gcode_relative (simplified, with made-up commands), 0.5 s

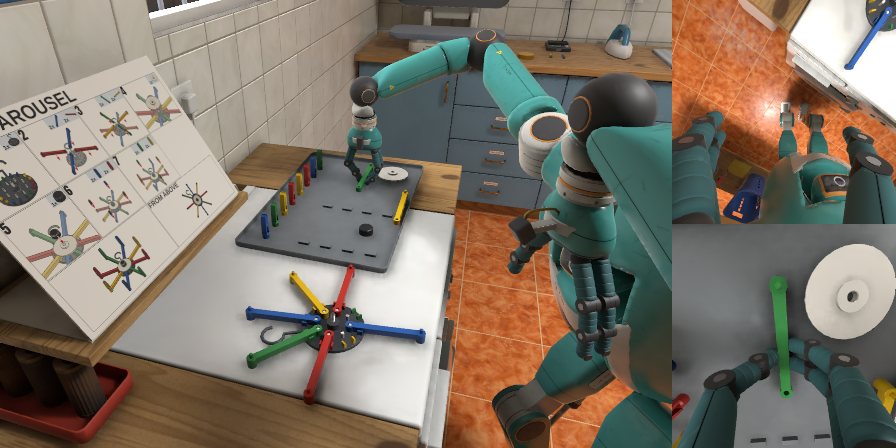R 346 -588 22, -3 -4 -100, -83 56 1, 7, tips 0 -13 145, 12 11 147, -12 11 146. L 346 136 206, 0 0 -100, 0 -100 0, 126, tips 0 75 145, 12 -74 147, -12 -74 147. Base. Camera 707 483 589, -22 -82 -54, -97 26 -1

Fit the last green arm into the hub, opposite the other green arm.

T1 G91 G1 X21.3 Y70.5 Z33.6 A-0.3 B-0.1 C-4.5 S0.0
T1 M100 (thumb) 0.0 -2.2 0.8
T1 M100 (index) 0.0 1.1 0.0
